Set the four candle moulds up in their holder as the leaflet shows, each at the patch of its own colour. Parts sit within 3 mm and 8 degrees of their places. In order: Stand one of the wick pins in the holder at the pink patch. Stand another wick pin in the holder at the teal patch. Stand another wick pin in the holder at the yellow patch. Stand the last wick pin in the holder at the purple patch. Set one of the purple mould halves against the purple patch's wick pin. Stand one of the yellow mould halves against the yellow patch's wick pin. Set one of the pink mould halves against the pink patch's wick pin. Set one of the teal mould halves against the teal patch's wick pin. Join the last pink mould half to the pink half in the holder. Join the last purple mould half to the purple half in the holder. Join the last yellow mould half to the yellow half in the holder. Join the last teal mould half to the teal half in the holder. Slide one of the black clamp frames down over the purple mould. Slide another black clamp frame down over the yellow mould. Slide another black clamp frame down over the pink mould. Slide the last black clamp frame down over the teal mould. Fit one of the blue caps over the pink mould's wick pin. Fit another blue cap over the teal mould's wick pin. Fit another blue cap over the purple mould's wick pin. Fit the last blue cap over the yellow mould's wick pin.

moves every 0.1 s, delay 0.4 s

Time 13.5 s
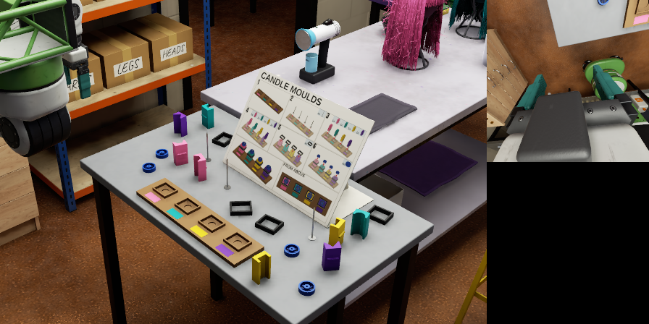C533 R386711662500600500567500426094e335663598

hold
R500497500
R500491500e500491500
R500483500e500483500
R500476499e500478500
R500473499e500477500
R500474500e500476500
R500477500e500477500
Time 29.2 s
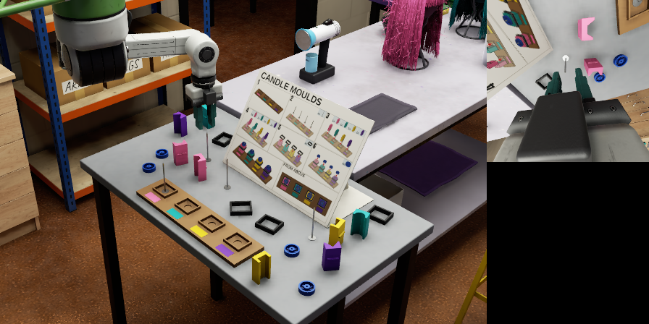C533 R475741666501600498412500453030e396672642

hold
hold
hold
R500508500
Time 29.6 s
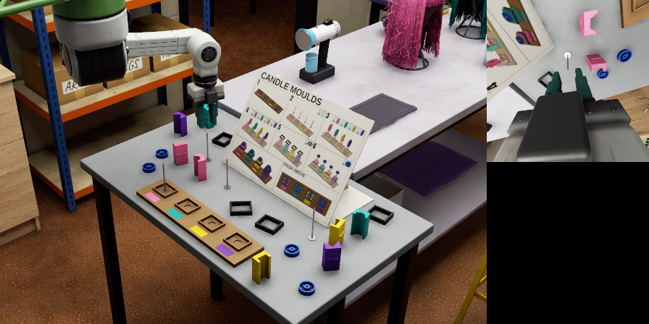C533 R475741668500600500411500455030e397672643

R500517500
R500523500e504508498
R500522500500500500470
R500517500
R500511500
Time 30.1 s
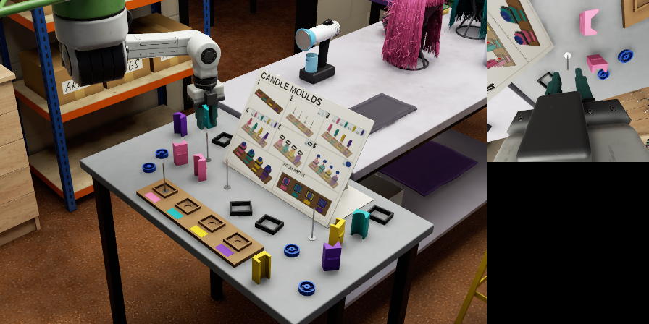C533 R475744668500600500411500455030e397672643

R500505500
hold
hold
hold
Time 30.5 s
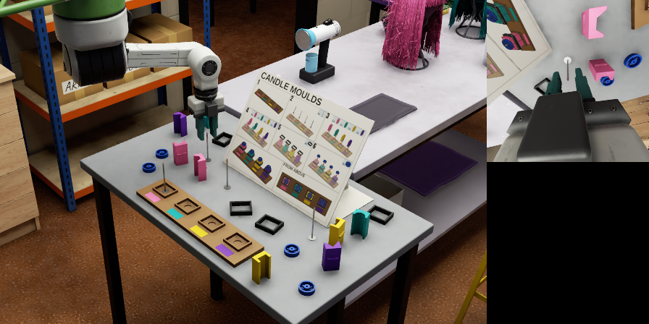C533 R475752668500600500411500455030e399676642

hold
hold
hold
hold
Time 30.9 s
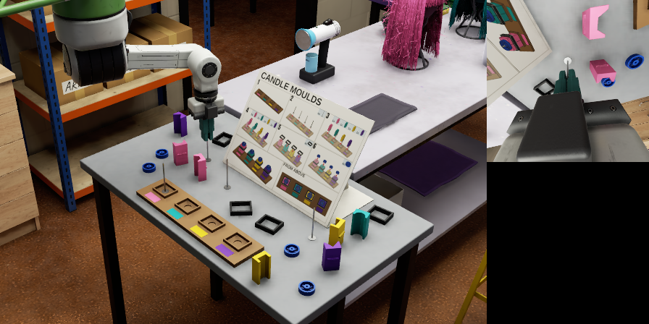C533 R475753668500600500411500455004e399677641

hold
R499487499
R499474495
R497463485500498500500
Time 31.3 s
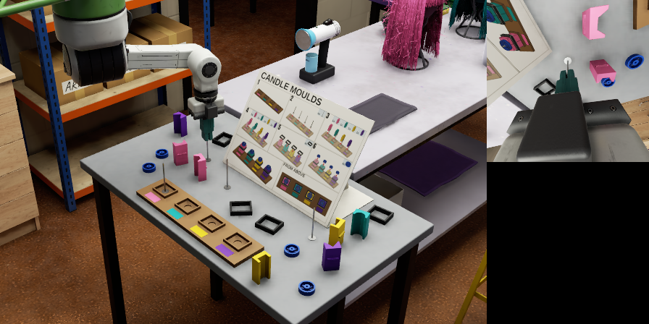C533 R475753668500600500411500455002e399677641

R495459473500497500500
R493460464500496500500
R492468457500495501500e485487499
R491482449499494501500
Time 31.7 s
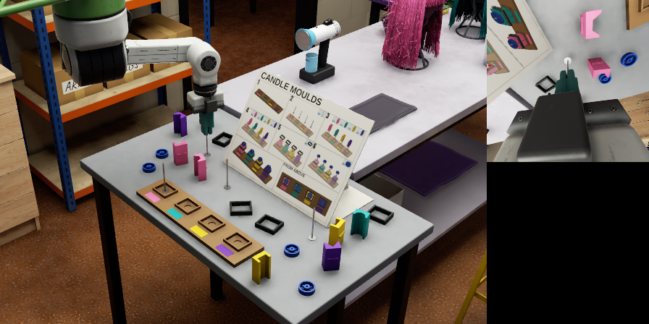C533 R475746667501600500411500455003e398674642

R490495443499493500500
R490507441499492500500
R490515441499493501500
R490521442499493501500
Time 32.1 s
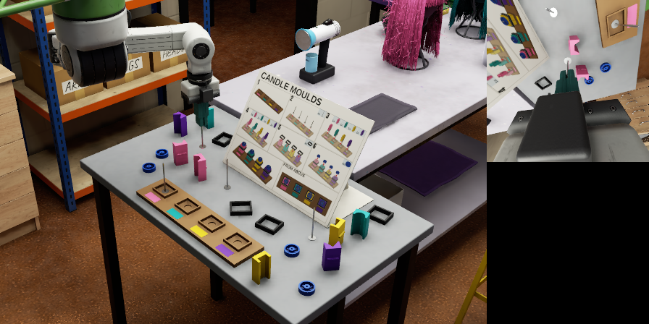C533 R472731651500600501414501449003e391669641

R490523445500493500500
R491523452500494500500
R493521460500496500500
R496516474499497500500
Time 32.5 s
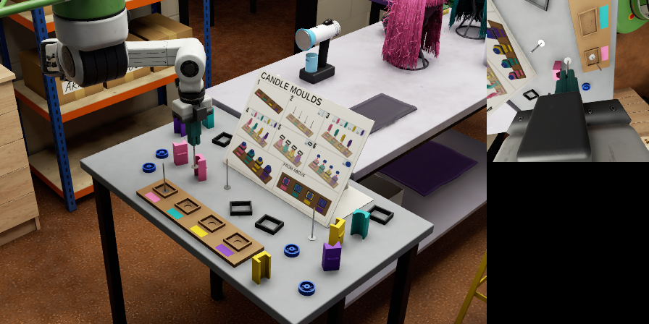C533 R468735627500600500420500440003e386674637

R498510486
R499506494
R500503497
hold
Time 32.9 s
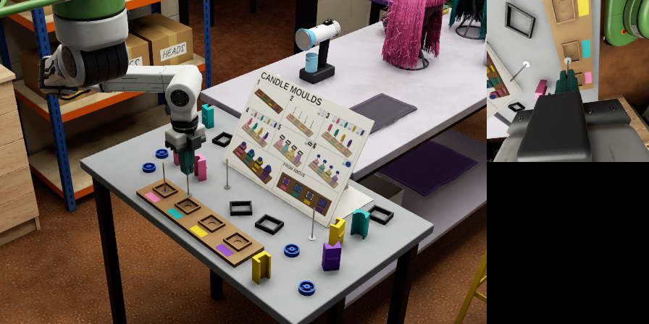C533 R465744608500600500425500434003e385684631

R500500500
hold
hold
hold
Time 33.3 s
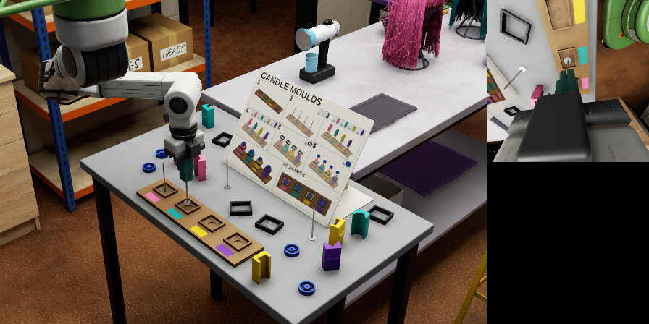C533 R464746605500600500425500433003e385687629

R500501500
R499503500
R499505500
R500505500
R501504500
R500504500
R500505500
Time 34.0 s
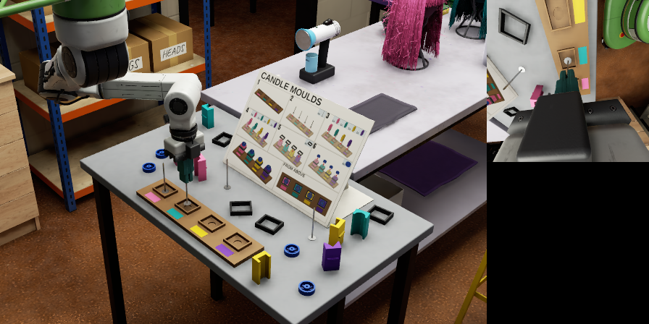C533 R464747606500600500425500433003e385687629

R500505500
R500504500
hold
hold
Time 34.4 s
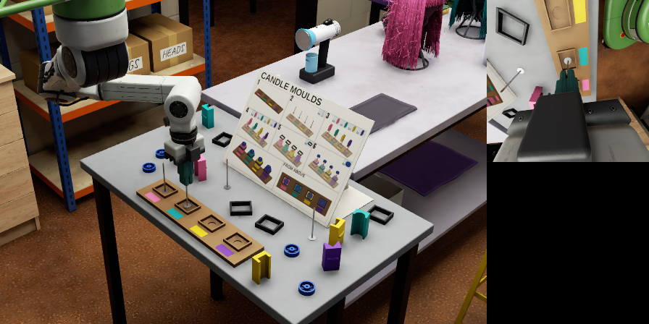C533 R464749606500600500425500433003e385687629

R500501500500500500515
hold
hold
hold
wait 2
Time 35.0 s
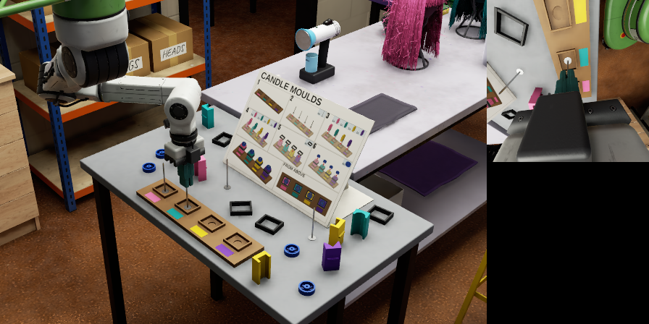C533 R464751606500600500425500433003e384688628

R500493500
R500482501
R504476504501503500512
R510476509500506500500
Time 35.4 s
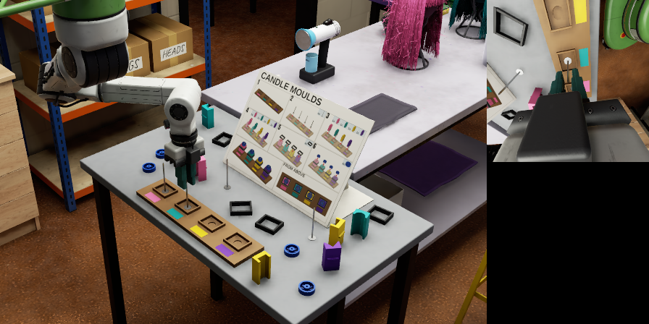C533 R464751606500600500425500433018e384688628

R517483517500510500500
R526492527500515500500
R534498534500519500500
R538501539500521500500
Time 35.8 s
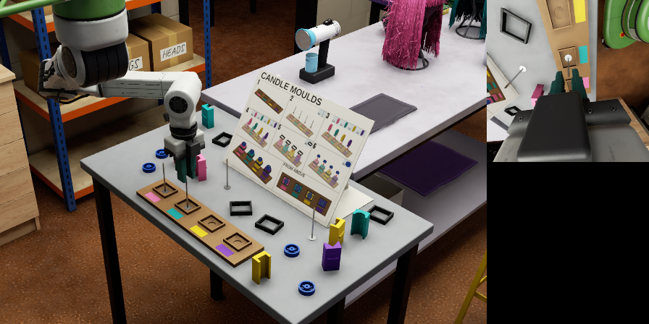C533 R465745606501600500424500435018e385686630

R537502537500521500500
R532502532501518500500
R524501524501514499500
R515500515500508499500
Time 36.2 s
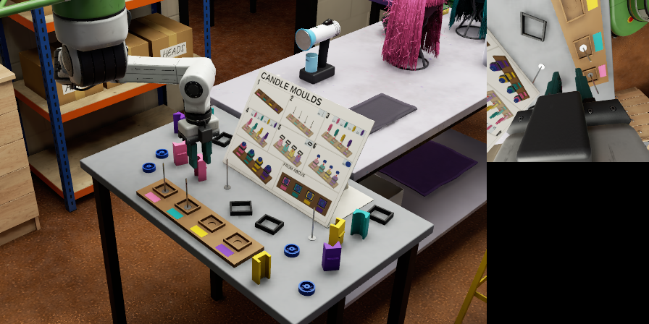C533 R475741617500600500413500451030e395680638

R507500508500504500500
R503500504501502500500
hold
hold
